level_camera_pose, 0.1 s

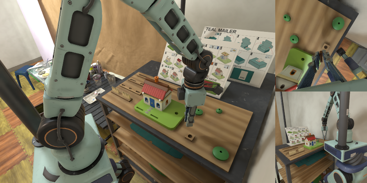R 157 504 430, 0 100 0, 0 0 -100, 14. Base. Camera 598, -7 61 79, 99 11 0
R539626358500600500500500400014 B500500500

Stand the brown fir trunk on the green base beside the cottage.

R537624370500600500491500400000
